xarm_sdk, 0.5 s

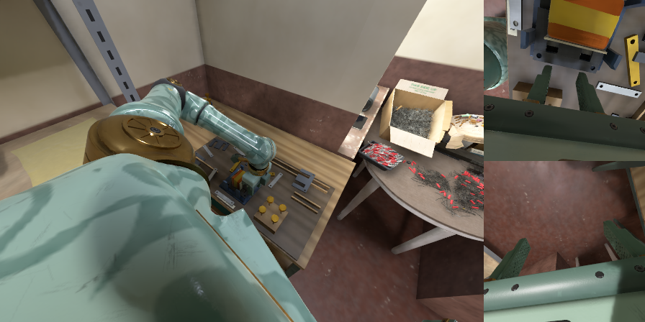R 371 -187 976, 0 -1 -100, 0 100 -1, 110. L 309 350 885, -1 2 -100, 94 35 -1, 37. Base. Head 60 48. Camera 86 68 1437, 34 58 -74, 86 -51 0
right.set_servo_cartesian([370.6, -187.2, 976.2, -179.7, 0.1, -179.9])
right.set_gripper_position(850)
left.set_servo_cartesian([308.6, 350.4, 885.4, -179.7, -1.6, 110.4])
left.set_gripper_position(289)
base.move(0.0, 0.0, 0.0)
head.move(59.6, 47.8)

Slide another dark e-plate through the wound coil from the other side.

right.set_servo_cartesian([370.5, -187.3, 976.3, -179.7, 0.2, -179.9])
left.set_servo_cartesian([309.4, 347.2, 870.6, -179.9, -1.9, 110.4])
head.move(59.5, 47.8)
